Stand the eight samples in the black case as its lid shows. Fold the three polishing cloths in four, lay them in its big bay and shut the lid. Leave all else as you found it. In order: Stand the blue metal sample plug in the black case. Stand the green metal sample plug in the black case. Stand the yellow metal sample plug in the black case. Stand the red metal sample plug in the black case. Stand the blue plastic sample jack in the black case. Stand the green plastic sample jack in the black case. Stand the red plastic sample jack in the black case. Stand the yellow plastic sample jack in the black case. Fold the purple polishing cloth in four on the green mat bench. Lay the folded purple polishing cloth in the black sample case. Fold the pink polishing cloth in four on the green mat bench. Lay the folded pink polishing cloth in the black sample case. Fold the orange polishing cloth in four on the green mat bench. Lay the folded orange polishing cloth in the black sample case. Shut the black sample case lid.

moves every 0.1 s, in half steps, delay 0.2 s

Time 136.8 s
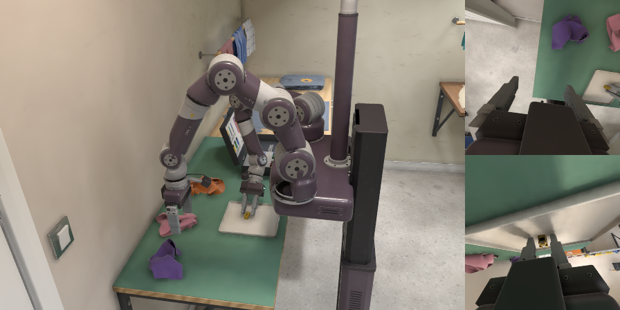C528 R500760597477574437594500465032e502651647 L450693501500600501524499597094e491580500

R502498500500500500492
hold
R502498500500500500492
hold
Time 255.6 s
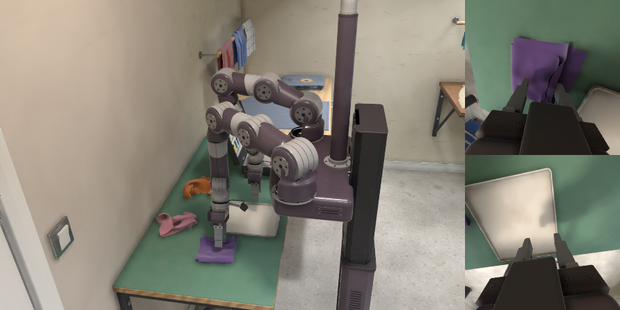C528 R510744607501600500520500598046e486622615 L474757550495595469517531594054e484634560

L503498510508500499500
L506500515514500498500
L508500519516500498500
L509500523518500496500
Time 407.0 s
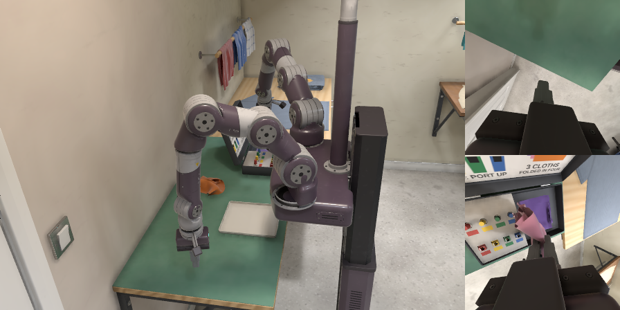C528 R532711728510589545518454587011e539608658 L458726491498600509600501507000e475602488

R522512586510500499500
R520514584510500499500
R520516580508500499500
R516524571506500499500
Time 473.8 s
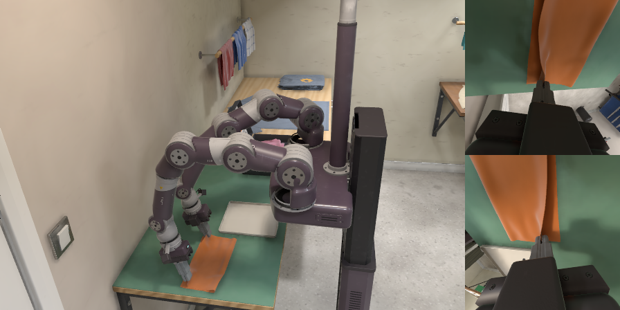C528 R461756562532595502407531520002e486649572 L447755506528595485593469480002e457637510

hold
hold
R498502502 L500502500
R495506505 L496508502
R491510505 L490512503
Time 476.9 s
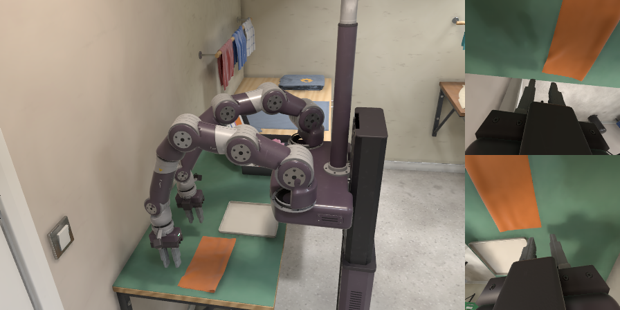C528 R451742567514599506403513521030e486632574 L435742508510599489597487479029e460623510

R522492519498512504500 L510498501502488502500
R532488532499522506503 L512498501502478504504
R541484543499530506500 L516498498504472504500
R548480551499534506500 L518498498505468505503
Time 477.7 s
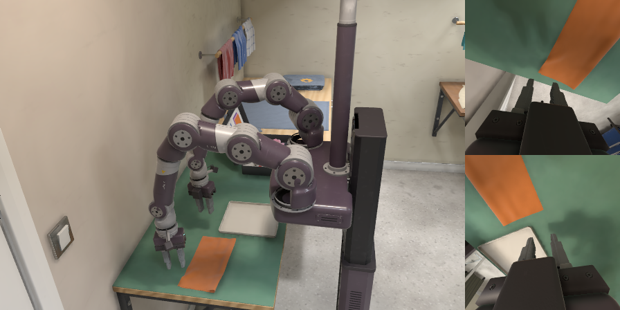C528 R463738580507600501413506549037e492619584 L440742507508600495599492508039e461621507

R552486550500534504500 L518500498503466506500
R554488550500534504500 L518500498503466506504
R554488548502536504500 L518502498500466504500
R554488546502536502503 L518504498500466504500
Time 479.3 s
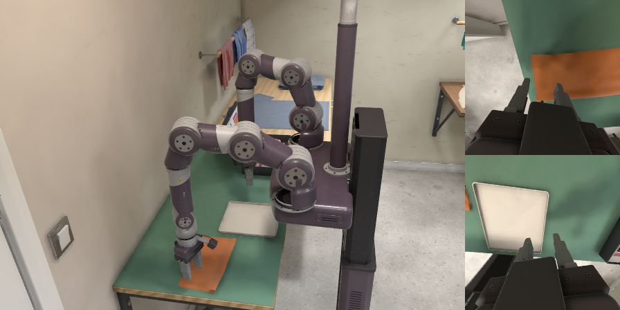C528 R506731619500600500498500600043e515605616 L452750506501600501545498589051e463625504

R540498528500524500500 L510524499500474502500
R524498517500516500500 L506526499500480502500
L504522500500486500500
L504512500500490500500
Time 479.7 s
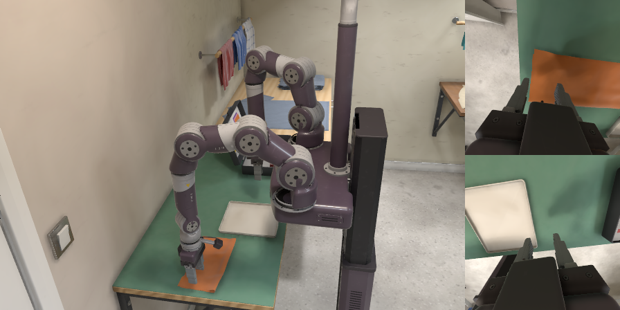C528 R515731626500600500519500598043e521605622 L455755506501600502526498596054e465630504

L502504500
hold
hold
hold
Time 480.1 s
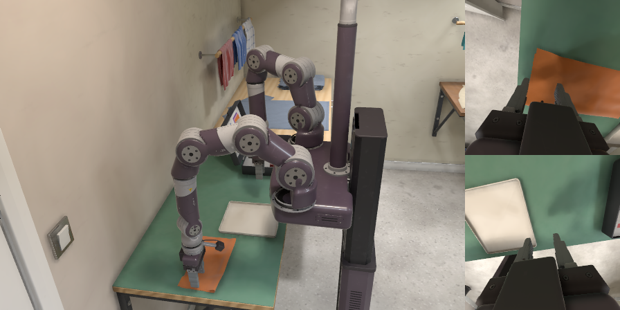C528 R516731626500600500521500598043e521605623 L455758506501600502520498598054e465632504

hold
L502500498
R502500498
hold
L502498498
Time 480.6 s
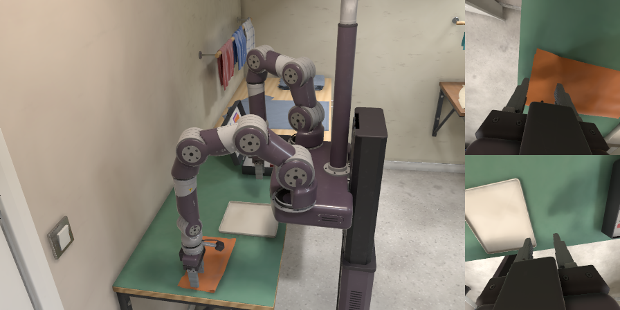C528 R516731626500600500521500598043e521605623 L455758506501600502521498598054e465632504

hold
hold
L502506496
L501514494
L503520494
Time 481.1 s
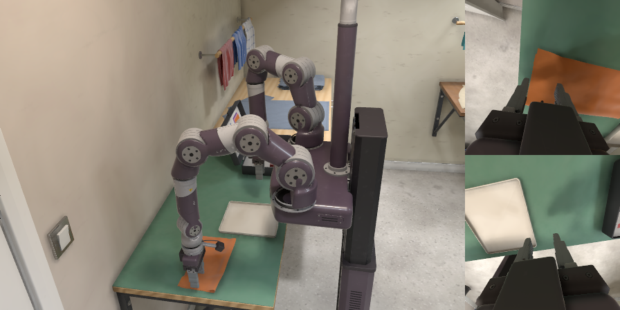C528 R516731626500600500521500598043e520605623 L455758506501600502521498598054e465632503

L504520496
L502516498
L502510500
L502504500
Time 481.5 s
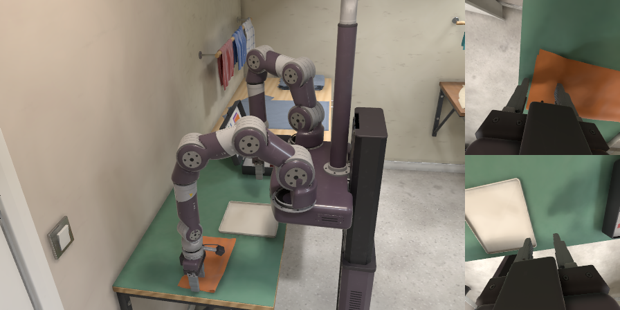C528 R516731626500600500521500598043e520605623 L455762505501600502521498598054e465637502

hold
hold
R500498498 L500502502502500500494
L503502506502500500488
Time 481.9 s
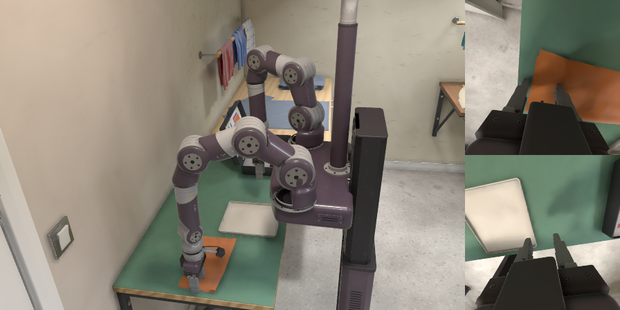C528 R516731626500600500521500598043e520605623 L455763505500600502521498598054e465637502

L503502508
L503502508502500500492
L503502510
L503502508502502500496
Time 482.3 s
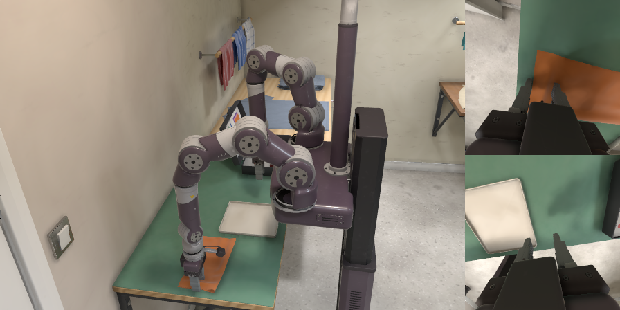C528 R516731626500600500521500598043e520605622 L455763505501600503520497598034e466637503

L503502508
L503502508502500500494
L503502510
L503502508
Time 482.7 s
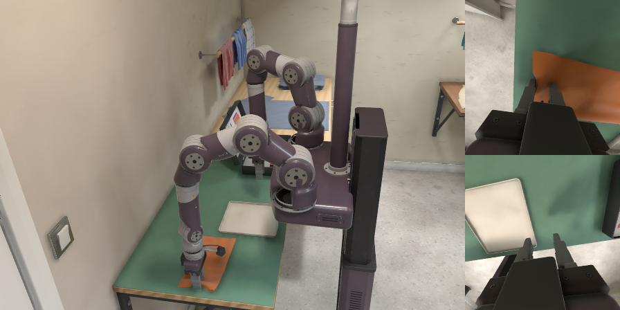C528 R516731626500600500521500598043e520605622 L455763507501600504521496598024e467637504

hold
hold
hold
L502502504502500498495
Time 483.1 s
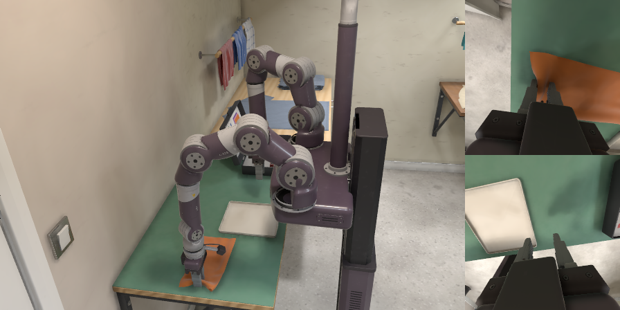C528 R516731626500600500521500598043e520605622 L455763508500600504520496598023e467637504

L505502505502500498490
hold
L503502506500502500495
L503502506
L505502507500500500494
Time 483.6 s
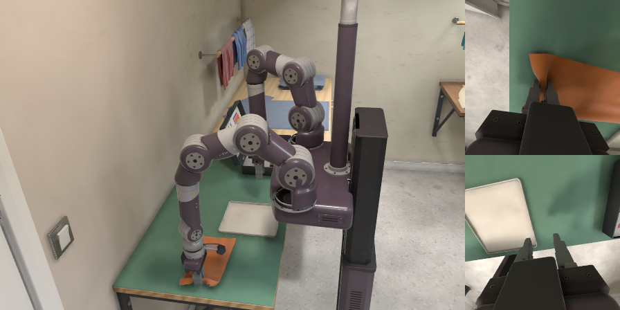C528 R516731626500600500521500598043e520605622 L456763509501600505520495598011e467637505

L505502507500500500494
L505502507
hold
L505502505
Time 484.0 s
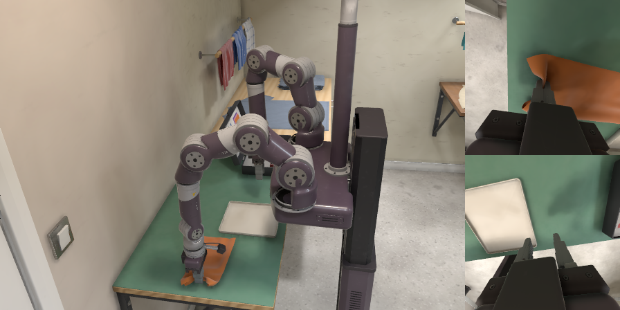C528 R516731626500600500521500598043e520605622 L456763510501600504521496598003e467637506

hold
hold
hold
L502492504500500500500
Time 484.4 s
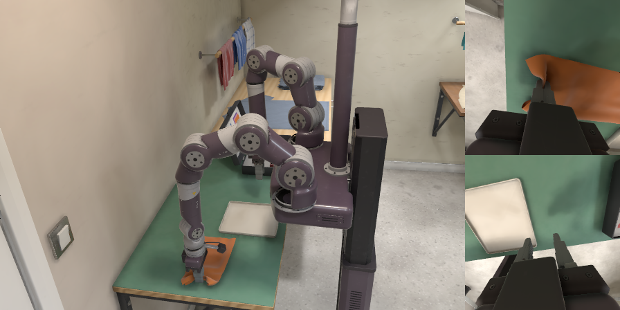C528 R516731626500600500521500598043e520605622 L456763510501600504521496598003e467637506

L505480507498500500500
L503466510494500501500
L503458512492500501500
L504456516490500503500
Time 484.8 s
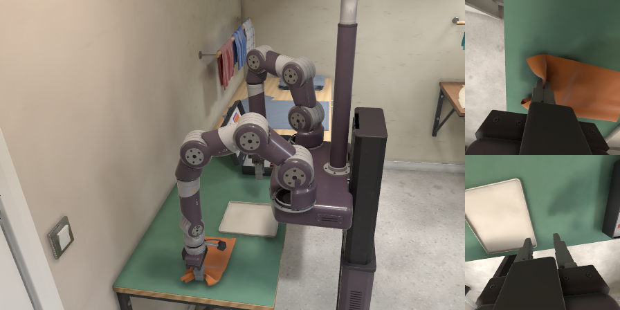C528 R516731626500600500521500598043e520605622 L456759512500600502521498598003e467633509

L507456521490500503500
L509458527488500503500
L511460529486500502500
L511468525488500501500
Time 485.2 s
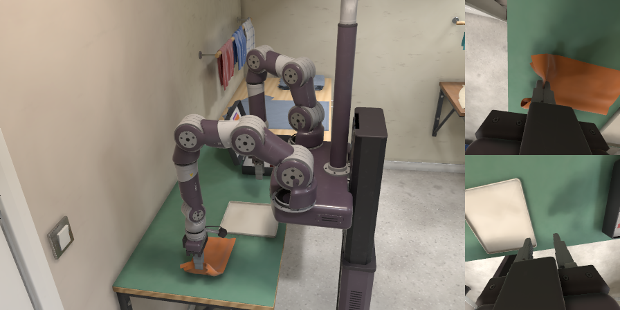C528 R516731626500600500521500598043e520605622 L457750516498600495520505598003e464624517

L510476517490500501500
L507488507
L504494502
hold
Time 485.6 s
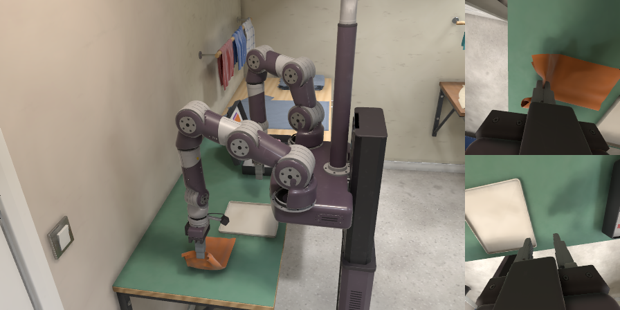C528 R516731626500600500521500598043e520605622 L458745520497599488520513597003e466619525

hold
hold
hold
L507496511498500500500
L511494527494500501500
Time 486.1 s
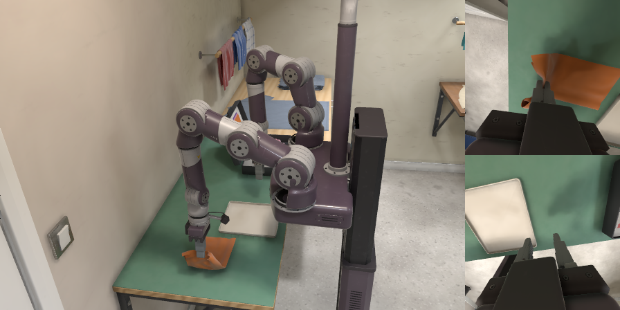C528 R516731626500600500521500598043e520605622 L459745520497599488520512597003e466619525

L513492541490500503500
L514490551488500503500
L517494554488500503500
L518502554486500502500
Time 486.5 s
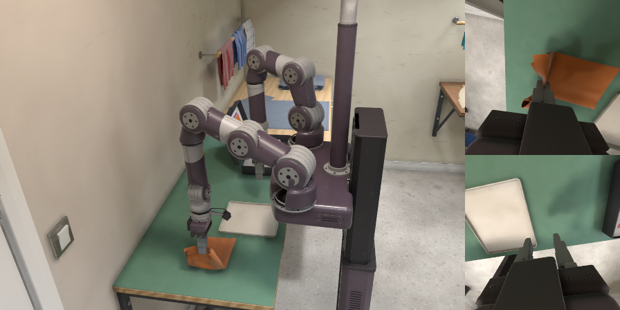C528 R516731626500600500521500598043e520605622 L460743526496598483520517596003e470618535

L518510550486500502500
L516516550488500503500
L516522548488500503500
L514524547488500503500
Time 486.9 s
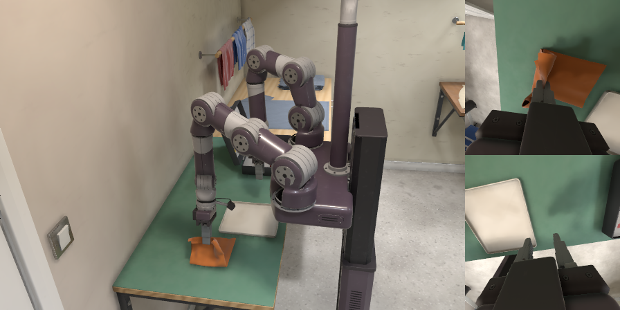C528 R516731626500600500521500598043e520605622 L464745538495596473520527594003e477622547

L513528545488500503500
L513532541488500503500
L512534537490500503500
L510534533492500503500
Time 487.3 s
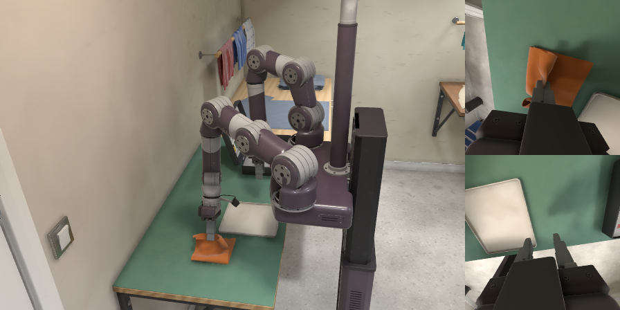C528 R516731626500600500521500598043e520605622 L467750548493593464519536591003e483631558

L509528525494500503500
L506520515
L503510506
R502498498 L502502500500500500500
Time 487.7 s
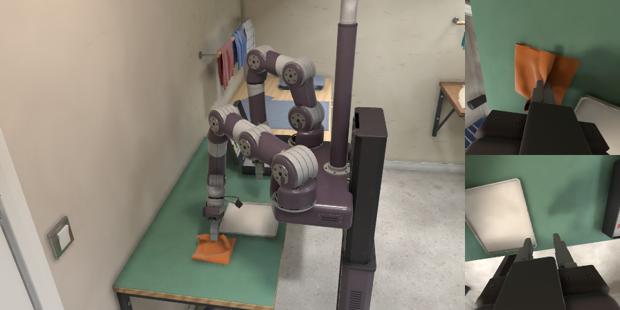C528 R516731626500600500521500598043e520605622 L469757555491591459518542589003e486639562

hold
hold
L500498498502502500511
L500498498500500500500
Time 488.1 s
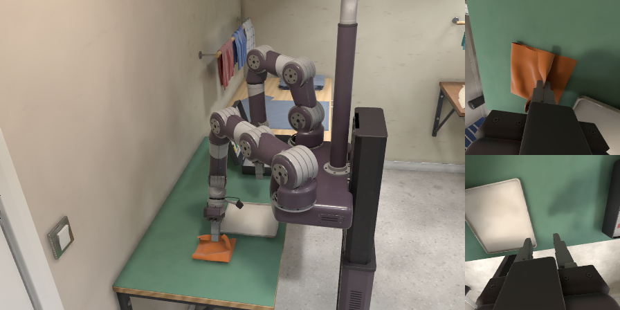C528 R516731626500600500521500598043e520605622 L469758555491591458519542589006e487640563

L502498498500500500514
hold
L502498498500500500513
hold
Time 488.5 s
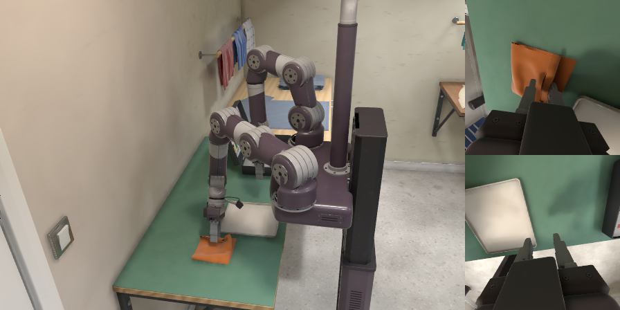C528 R516731626500600500521500598043e520605622 L469758555491591459519542589028e486640563

L500498498500500500514
L500496498
hold
hold
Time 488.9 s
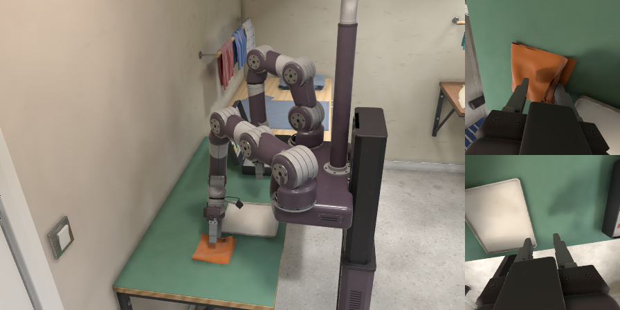C528 R516731626500600500521500598043e520605622 L469758555492591458519542589055e486640563

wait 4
L502498496
hold
hold
hold
L502496500506500499500
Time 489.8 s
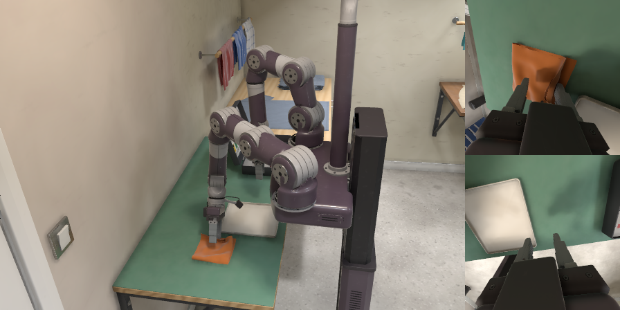C528 R516731626500600500521500598043e520605622 L469757555492591458519542589055e486640562

L504494500512500499500
L504490500518500496500
L504488500522500495496
L504488500524500495500
L504490498522500495492
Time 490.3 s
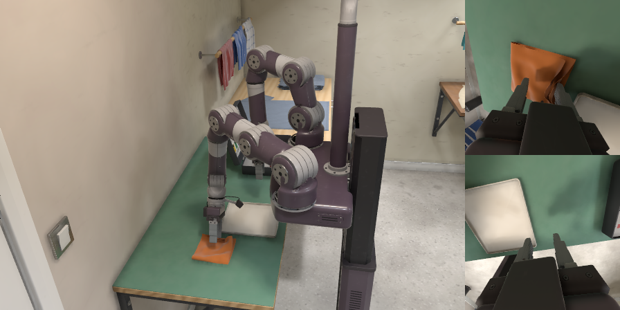C528 R516731626500600500521500598043e520605622 L469756556493594467520534592052e484635560

L504490496519500494500
L503492494519500494489
L501494490518500496500
L503496488518500496489
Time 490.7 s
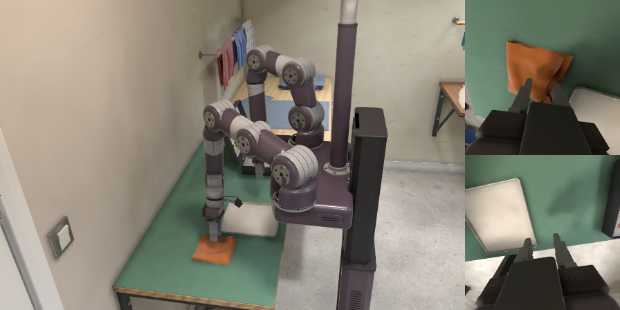C528 R516731626500600500521500598043e520605622 L469754556496598482520519596032e481630555

L501496488518500496500
L503498490518500496493
L501508492516498496500
L505520487512498497500
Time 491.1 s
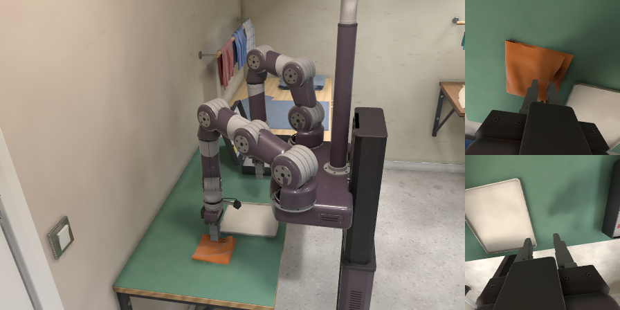C528 R516731626500600500521500598043e520605622 L469753554499600494521506598014e476628550

L507530487508500499500
L507532491
L505528495502500502500
L504520496
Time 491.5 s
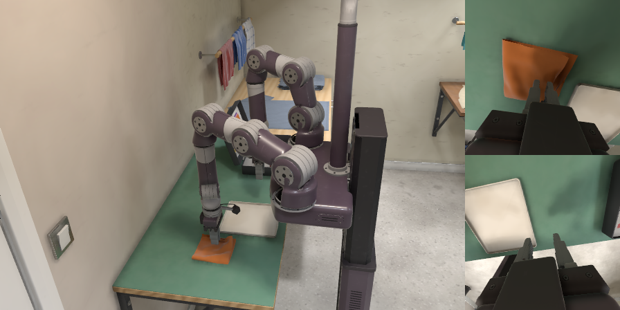C528 R516731626500600500521500598043e520605622 L469758552501600502521498598014e474633546

L502510498
L502504498500500500497e511506491
Le511502491
Le511502491
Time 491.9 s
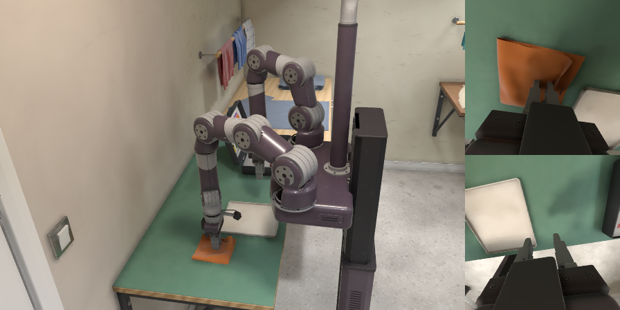C528 R516731626500600500521500598043e520605622 L469762552501600502521498598013e475636546

Le511502491
Le511502491
Le509502491
L502500498500500500503e509502491
